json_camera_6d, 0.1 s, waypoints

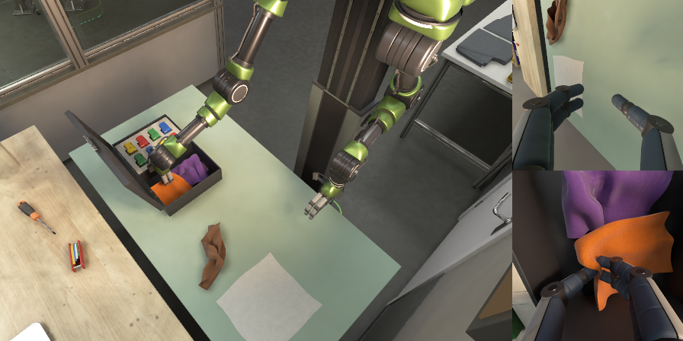R -375 38 1398, -1 57 82, 68 61 -42, 0, tips 0 -7 144, 12 7 146, -12 7 146. L 208 153 1235, -52 78 36, 53 -4 85, 40, tips 0 29 145, 12 -28 147, -12 -28 147. Base. Camera 2084, 3 -55 -83
{"right": {"position": [-0.375, 0.038, 1.398], "rotation": [0.737, -0.552, 0.389, 0.675, 0.608, -0.417], "gripper": 0.000, "thumb": [0.000, -0.007, 0.144], "index": [0.012, 0.007, 0.146], "middle": [-0.012, 0.007, 0.146]}, "left": {"position": [0.208, 0.153, 1.235], "rotation": [-0.673, -0.626, 0.394, 0.530, -0.037, 0.847], "gripper": 0.040, "thumb": [0.000, 0.029, 0.145], "index": [0.012, -0.028, 0.147], "middle": [-0.012, -0.028, 0.147]}, "base": [0.000, 0.000, 0.000]}

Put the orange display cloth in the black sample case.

{"right": {"position": [-0.374, 0.039, 1.397], "rotation": [0.737, -0.552, 0.389, 0.675, 0.628, -0.388], "gripper": 0.002, "thumb": [0.000, -0.011, 0.145], "index": [0.012, 0.011, 0.147], "middle": [-0.012, 0.011, 0.146]}, "left": {"position": [0.208, 0.153, 1.235], "rotation": [-0.673, -0.626, 0.393, 0.529, -0.037, 0.848], "gripper": 0.040, "thumb": [0.000, 0.029, 0.145], "index": [0.012, -0.028, 0.147], "middle": [-0.012, -0.028, 0.147]}, "base": [0.000, -0.001, 0.000]}
